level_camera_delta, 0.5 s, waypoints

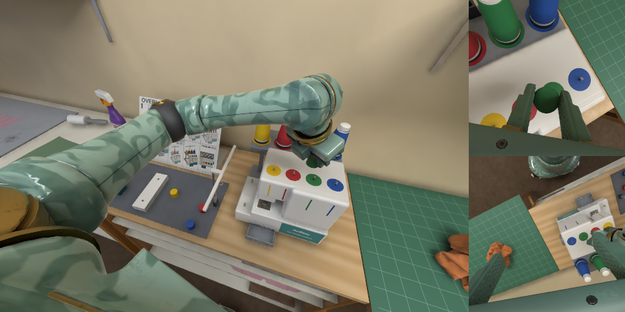R 244 2 86, 0 100 0, -87 0 49, 110. L 204 318 315, 42 87 27, 53 1 -85, 30. Base. Head 30 45. Camera 645, 0 70 71, 100 0 0

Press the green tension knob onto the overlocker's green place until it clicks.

R499500500 L519522492500511499470 B500500500
